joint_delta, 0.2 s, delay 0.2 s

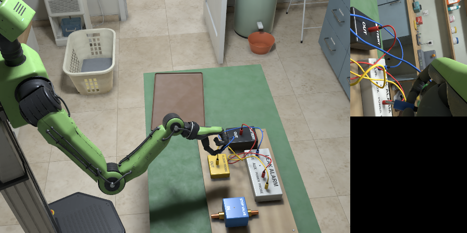R joints 21 30 103 -69 -18, 605 -422 172, 24 -65 -72, 97 17 17, 1, tips 18 35 106, 20 56 108, 7 45 62, -10 43 56. Torso joints 757. Base. Camera 57 -1200 1336, 29 63 -72, 89 -45 -3

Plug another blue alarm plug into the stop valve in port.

R430616468614456499t501511495i501489494m500500499r500501499 B500500500
